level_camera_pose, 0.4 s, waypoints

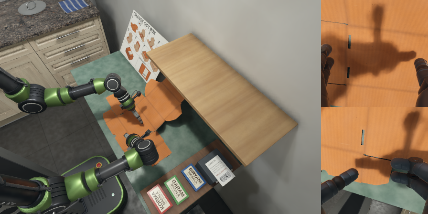R -112 883 319, -7 97 23, 74 21 -64, 46, tips 0 -32 129, 12 31 131, -12 31 131. L -142 877 516, 12 98 13, 61 2 -79, 126, tips 0 75 145, 12 -74 147, -12 -74 146. Base. Camera 925, 1 85 53, 100 -1 0
R472721330493597523574521436046t500500500i500500500m500500500 L465719379512598513561502421126t500500500i500500500m500500500 B500500500

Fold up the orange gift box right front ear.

R468727323490599509574514434045 L466724381506600506559502419125t500499501
